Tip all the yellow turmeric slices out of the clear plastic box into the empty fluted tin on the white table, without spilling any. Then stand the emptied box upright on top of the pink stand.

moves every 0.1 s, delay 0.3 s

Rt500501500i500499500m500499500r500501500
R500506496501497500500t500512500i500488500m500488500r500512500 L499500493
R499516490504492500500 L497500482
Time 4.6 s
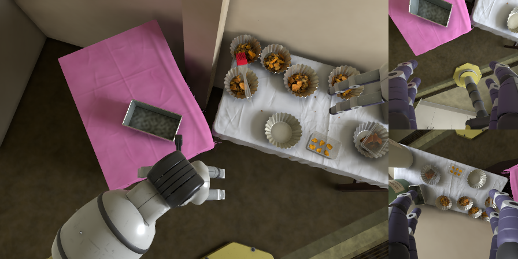C579 R634733317500600500400500501201t529383735i529616735m471616735r471384735e703670224 L492746257500600500600500499202t529617735i529383735m471383735r471617735e407682178

R498526483506488501500t500510499i500489499m500489499r500511499 L495500471
R497530479507485501500t500506499i500490499m500490499r500510499e534511485 L495499463
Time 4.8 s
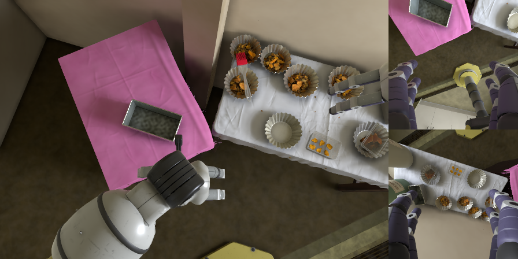C579 R634734316500600500400500499200t529387735i529613735m471613735r471387735e704670223 L491746256500600500600500499202t529617735i529383735m471383735r471617735e406682177

R498533479507484502500t500505500i500489500m500489500r500511500e535514485 L494499459
R498535480507484503500t500506500i500488500m500488500r500512500e536519486 L492499455
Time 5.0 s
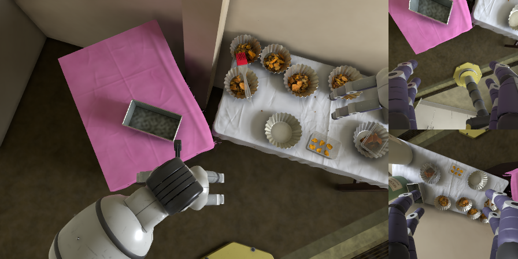C579 R633740313500600505400501491182t529396735i529604735m471604735r471396735e710672221 L490746250500600501600500499202t529617735i529383735m471383735r471617735e402682174

R499535481506483503500t500508500i500488500m500488500r500512500e536523487 L492499453
R499536482506482504500t500508500i500488500m500488500r500512500e535526488 L492500451
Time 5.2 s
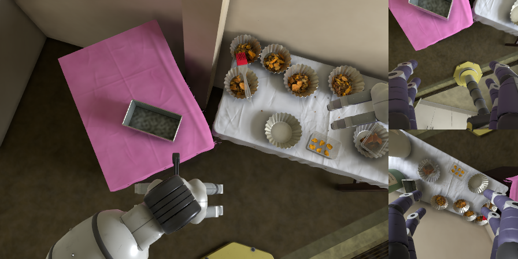C579 R633745310500600509402501482174t529399734i529598734m471598734r471402734e714673219 L490746244500600502600500499202t529617735i529383735m471383735r471617735e400682172

R498534484506483505500t500508500i500488500m500488500r500512500e534527487 L492499455
R500535485506483505500t500508500i500488500m500488500r500512500 L493500459
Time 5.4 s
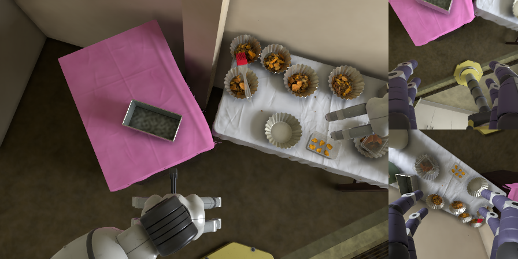C579 R632752306497599515405501470163t529403734i529591735m471591735r471409735e721677216 L488746234500600502600500499202t529617735i529383735m471383735r471617735e395682166

R500534486505483505500t500509500i500488500m500488500r500512500 L495499466e489498483
R500533489505484505500t500510500i500488500m500488500r500512500 L496500474
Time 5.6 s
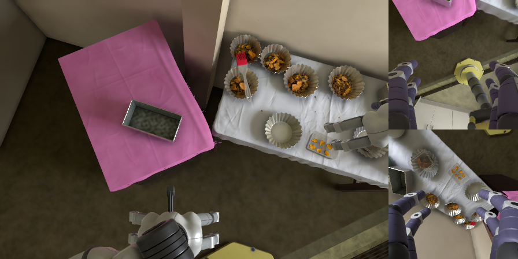C579 R632760303493598519409501458150t529408734i529584734m471584734r471416734e728682214 L486746224500600503600500499202t529617735i529383735m471383735r471617735e390681161

R501534490505484506500t500510500i500489500m500489500r500511500 L497500483
R501534491505483506500t500510500i500495500m500495500r500505500e527535486 L498500493
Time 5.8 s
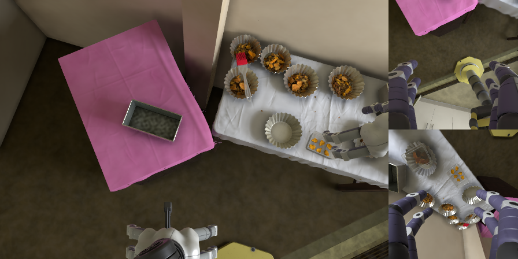C579 R631767300487597523415502447137t529413734i529576734m471576734r471424734e735688211 L485746216500600503600500499202t529617735i529383735m471383735r471617735e386682155

R502534493504483507500t500510500i500496500m500496500r500504500e525533485
R502533494504483507500t500510500e523532485
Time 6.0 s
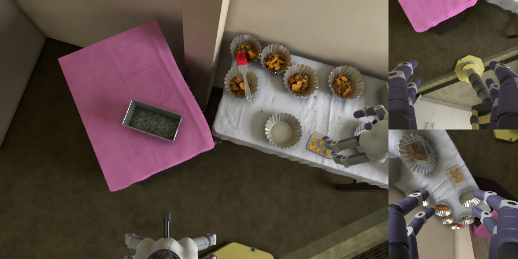C579 R631774298482595525422501437123t529420734i529569734m471569734r471431734e741694209 L484746211500600502600500499202t529617735i529383735m471383735r471617735e384681152

R503532496504483507500t500502500i500494500m500494500r500506500e521532485
R502531497504484507500t500510499i500482498m500482498r500518498e518529486
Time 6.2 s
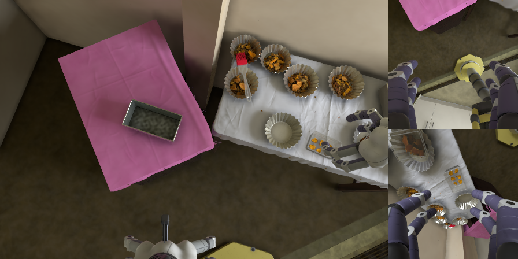C579 R631780296475593526431501427113t529426734i529566734m471566734r471435734e746701206 L484745210500600502600500499202t529617735i529383735m471383735r471617735e383681151

R502528499503486507500t500505500i500494500m500494500r500506500
R502524500502488506500t500503500i500505500m500505500r500494500
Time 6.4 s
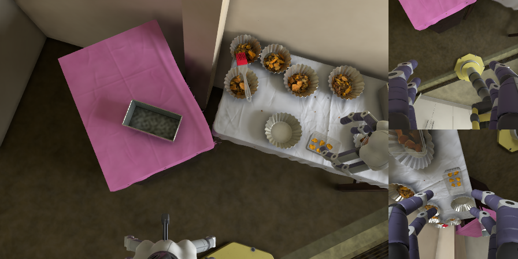C579 R630787295468591525441501419106t529433734i529564734m471564734r471436734e751707203 L484745210500600501600500499202t529617735i529383735m471383735r471617735e383681151

R502515501502492504500i500511501m500511501r500489501
R501506500501497502500
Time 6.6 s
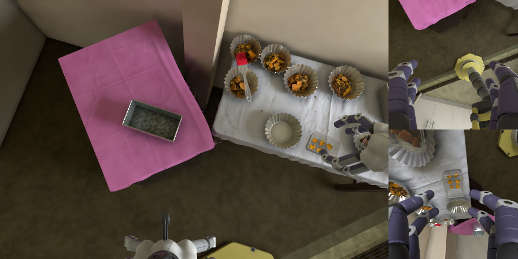C579 R630793294461589523451501413092t529436734i529554734m471554734r471446734e754713201 L484746210500600500600500499202t529617735i529383735m471383735r471617735e383681151

R501501500
L500500499
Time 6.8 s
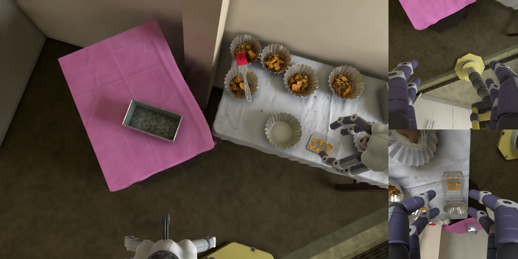C579 R631798294456587520459500409096t529437734i529559734m471559734r471441734e756718199 L484745210500600500600500499202t529617735i529383735m471383735r471617735e384681151

hold
hold
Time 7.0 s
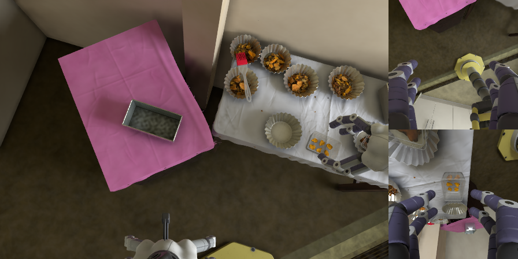C579 R630799294454586520460500408100t529437734i529563734m471563734r471437734e757719199 L484746210500600500600500499202t529617735i529383735m471383735r471617735e384681152

R500509500500501500500
R500519501
R500527501500501500500e501515503
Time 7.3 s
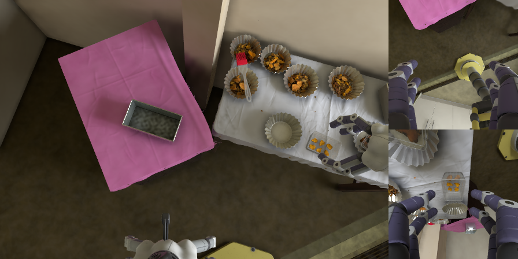C579 R631799294454587520460500409101t529437734i529563734m471563734r471437734e757720198 L484746210500600500600500499202t529617735i529383735m471383735r471617735e384681152

R500528501t500505500i500495500m500495500r500505500e501515503
R501527500e501509501
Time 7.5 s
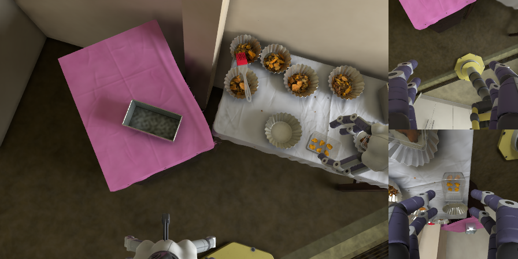C579 R631800294455587521459500409101t529437734i529563734m471563734r471437734e757720198 L484745210500600500600500499202t529617735i529383735m471383735r471617735e384681152

R500523500t500505500i500495500m500495500r500505500
R500517500t500505500i500495500m500495500r500505500
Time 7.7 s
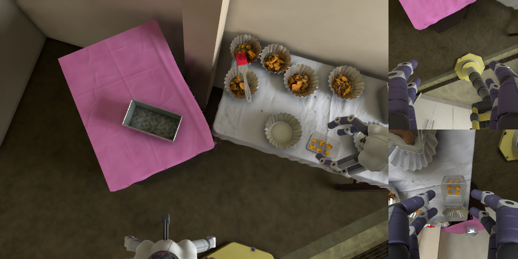C579 R631805294455587521459500409101t529437734i529563734m471563734r471437734e757722199 L484746210500600500600500499202t529617735i529383735m471383735r471617735e384681152

R500511500t500505500i500495500m500495500r500505500
R500506500t500505500i500495500m500495500r500505500 L500500500
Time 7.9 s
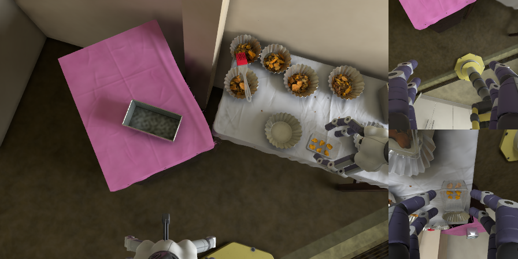C579 R631813294455587521459500409093t529441734i529559734m471559734r471441734e757725200 L484746210500600500600500499202t529617735i529383735m471383735r471617735e384681152

R500502499t500505500i500495500m500495500r500505500
Rt500505500m500495500r500505500
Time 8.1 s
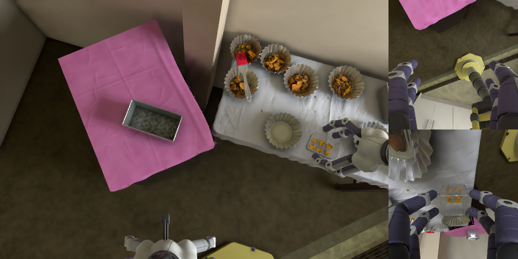C579 R631816294455587521458500409088t529444734i529557734m471557734r471443734e757726200 L484746210500600500600500499202t529617735i529383735m471383735r471617735e384681152

Rt500505500i500495500m500495500r500505500
Rt500505500m500495500r500505500
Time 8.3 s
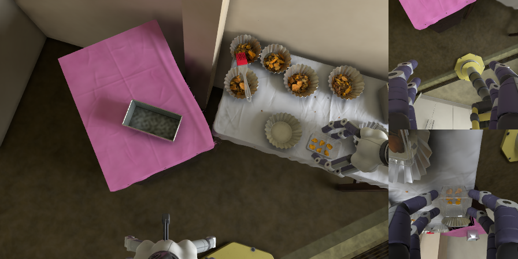C579 R631816294454587521458500409084t529446734i529556734m471555734r471445735e757726200 L484745210500600500600500499202t529617735i529383735m471383735r471617735e384681152

Rt500505500i500495500m500495500r500505500
R501502501t500505500m500500499r500501500
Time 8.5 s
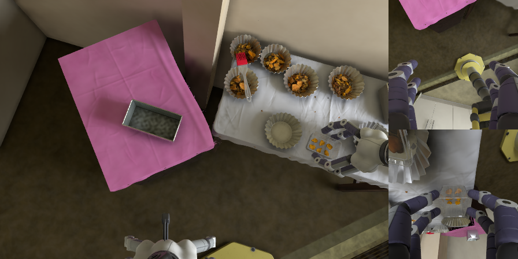C579 R630816294454587521458500409080t529449734i529555734m471552735r471448735e757726200 L484746210500600500600500499202t529617735i529383735m471383735r471617735e384681152

Rt500500501i500501500m500501500r500499500
R501501501t500501500i500497500m500494499r500505499
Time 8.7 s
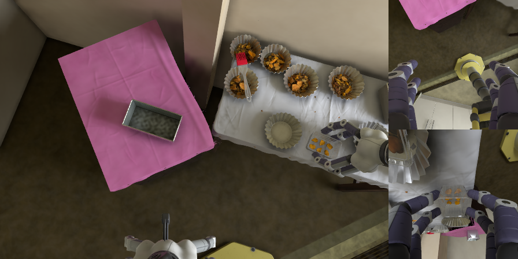C579 R631816294454587521458500409074t529453734i529553734m471549735r471451735e757726200 L484746210500600500600500499202t529617735i529383735m471383735r471617735e384681152

R500494500t500504499i500492499m500488498r500509498
R499485501500499499500t500506498i500488498m500486497r500512497
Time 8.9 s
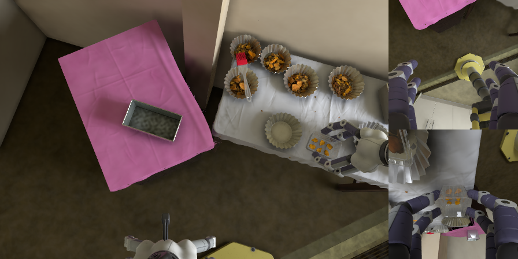C579 R631816294454587521458500409071t529455735i529552734m471550734r471451735e757726200 L484746210500600500600500499202t529617735i529383735m471383735r471617735e384681152

R497475503498497496500t500506498m500487498r500511498
R495470505497494492500i500494499e481475521
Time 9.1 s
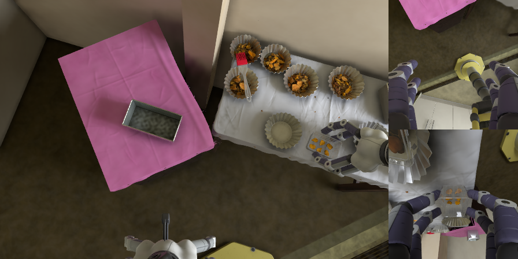C579 R631816294455587521458500409071t529455735i529552734m471550735r471452735e757726200 L484746210500600500600500499202t529617735i529383735m471383735r471617735e384681152

R492470508495492488500
R489473510495490485500
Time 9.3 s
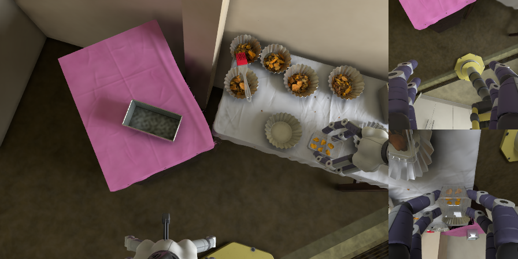C579 R631811295456588519460500408064t529457734i529547734m471548734r471453734e756724201 L484745210500600500600500499202t529617735i529383735m471383735r471617735e384681152

R487477511495489484500
R486482511495489484500
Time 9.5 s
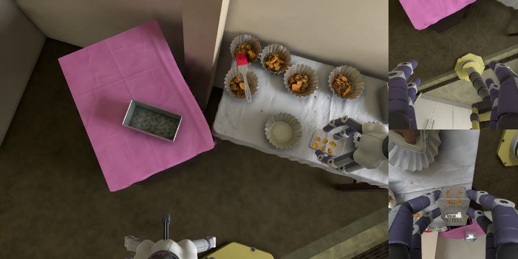C579 R630806295460590516463500407064t529457734i529547734m471548734r471453734e754721204 L484746210500600500600500499202t529617735i529383735m471383735r471617735e384681152

R486485512496489483500e447466538
R485489513497489483500e445467535
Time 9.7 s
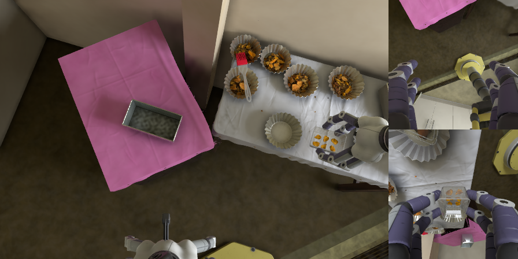C579 R628801297468594510471500404064t529457734i529547734m471548734r471453734e747714211 L484746210500600500600500499202t529617735i529383735m471383735r471617735e384681152

R485491514498489483500
R484492514499489482500
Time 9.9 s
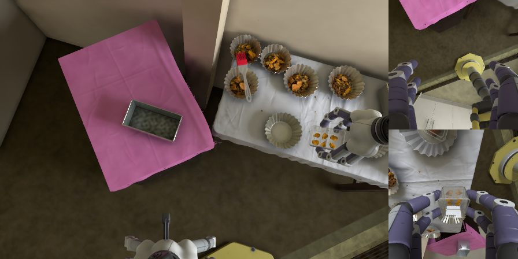C579 R625797300480598503480500402064t529457734i529547734m471548734r471453734e733705223 L484746210500600500600500499202t529617735i529383735m471383735r471617735e384681152

R483495513500489482500
R483496513500489482500
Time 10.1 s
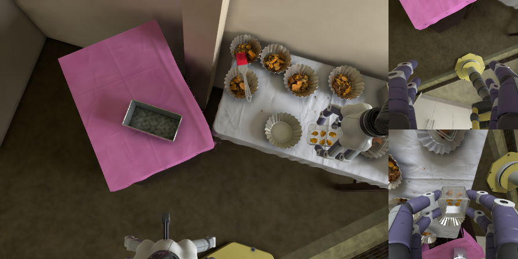C579 R623796302489599501486499401064t529457734i529547734m471548734r471453734e727702226 L484746210500600500600500499202t529617735i529383735m471383735r471617735e384681152

R483498514501489483500e441482521
R482499514502489483500
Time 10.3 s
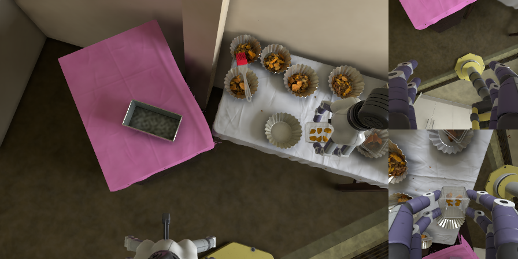C579 R621794305500600499494499400064t529457734i529547734m471548734r471453734e716697232 L484746210500600500600500499202t529617735i529383735m471383735r471617735e384681152

R483500514503489483500
R484501513503490484500
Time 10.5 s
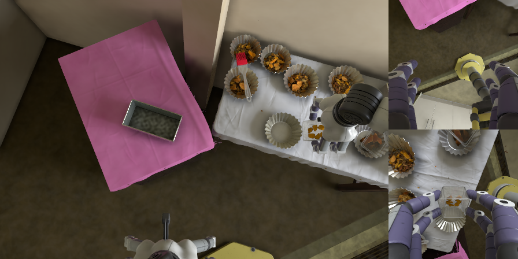C579 R618793307512599499502499400064t529457734i529547734m471548734r471453734e705694237 L484746210500600500600500499202t529617735i529383735m471383735r471617735e384681152

R485502512503491486500
R488502510504492488500
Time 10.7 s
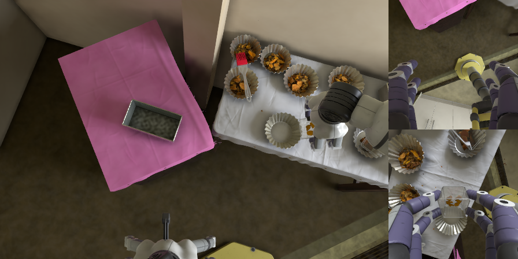C579 R615793310524597502510499401064t529457734i529547734m471548734r471453734e693691241 L484746210500600500600500499202t529617735i529383735m471383735r471617735e384681152

R493501505503495493500
hold
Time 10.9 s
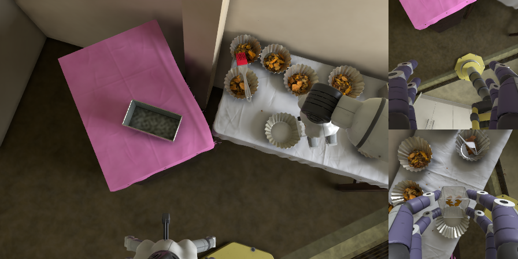C579 R612794313534594505517499401064t529457734i529547734m471548734r471453734e682689244 L484746210500600500600500499202t529617735i529383735m471383735r471617735e384681152

hold
R495500501502496494500e482493500
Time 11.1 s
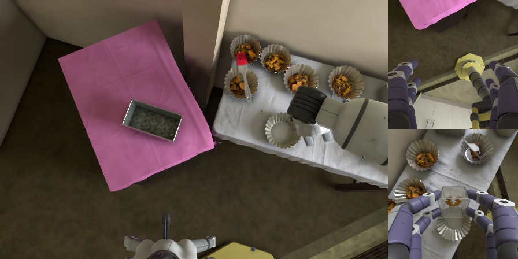C579 R610794315541591509522499403064t529457734i529547734m471548734r471453734e672689246 L484746210500600500600500499202t529617735i529383735m471383735r471617735e384681152

R489501502504493487500
R485501501505492483500
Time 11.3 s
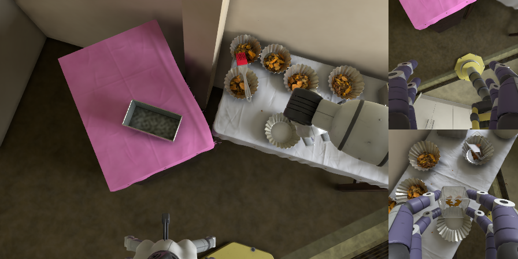C579 R610794315541591509523500403064t529457734i529547734m471548734r471453734e672689246 L484746210500600500600500499202t529617735i529383735m471383735r471617735e384681152

R487502501506492483500
R489503500506492483500
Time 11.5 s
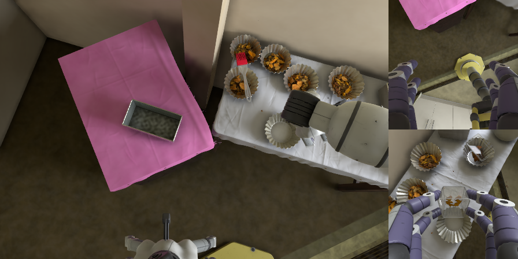C579 R609794316545588512526500403064t529457734i529547734m471548734r471453734e670688246 L484745210500600500600500499202t529617735i529383735m471383735r471617735e383681152

R487504499507491484500e455498499
R488505498507492485500e458499498
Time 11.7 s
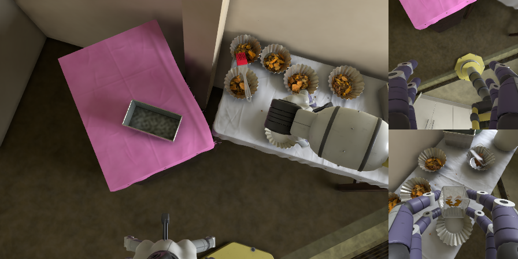C579 R607794316555582518531500405064t529457734i529547734m471548734r471453734e660687247 L484746210500600500600500499202t529617735i529383735m471383735r471617735e384681152

R489505498507493486500e460501498
R490506498506493487500
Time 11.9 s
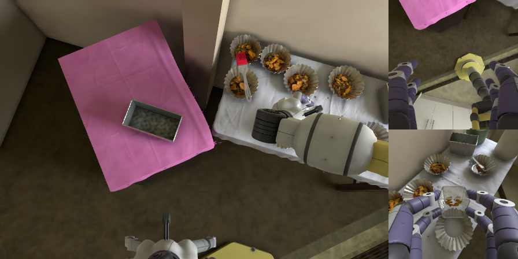C579 R605794317563574525537500407064t529457734i529547734m471548734r471453734e652687247 L484746210500600500600500499202t529617735i529383735m471383735r471617735e384681152

R490506497506493487500
R489505496507493487500
